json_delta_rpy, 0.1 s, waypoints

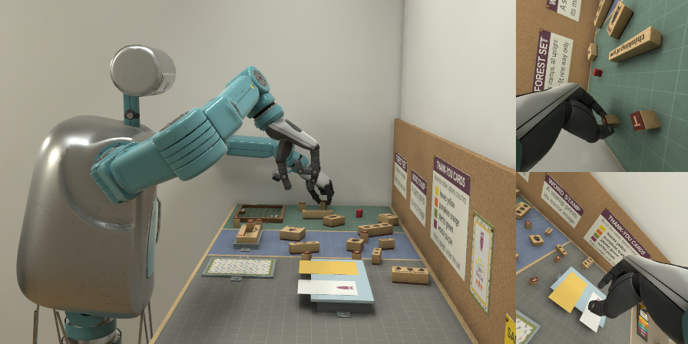R 463 -283 1065, 0 0 -100, 96 -27 0, 17, tips 15 24 124, 16 69 126, 6 44 74. L 714 390 879, 33 38 -87, -76 65 0, 6, tips 15 -32 124, 16 -62 125, 6 -44 71. Base. Camera 183 -1416 1276, 17 97 -16, 99 -17 0

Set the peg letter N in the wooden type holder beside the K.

{"right": {"position": {"x": 0.1, "y": 1.2, "z": -0.5}, "rotation": {"roll": -0.1, "pitch": -0.5, "yaw": 0.0}, "thumb": {"thumb_x": 0.2, "thumb_y": -0.3, "thumb_z": 0.0}, "index": {"index_x": -0.1, "index_y": 0.5, "index_z": 0.0}, "middle": {"middle_x": 0.9, "middle_y": 0.2, "middle_z": -0.8}}, "left": {"position": {"x": 0.1, "y": 0.0, "z": 23.3}, "rotation": {"roll": 0.0, "pitch": 0.0, "yaw": -0.5}, "grip": 0.00, "thumb": {"thumb_x": 0.9, "thumb_y": -9.7, "thumb_z": -2.5}, "index": {"index_x": 0.9, "index_y": 9.2, "index_z": -2.3}, "middle": {"middle_x": 0.0, "middle_y": -0.1, "middle_z": -4.4}}, "base": {"forward": -0.2, "left": 0.0, "turn_left": 0.0}}
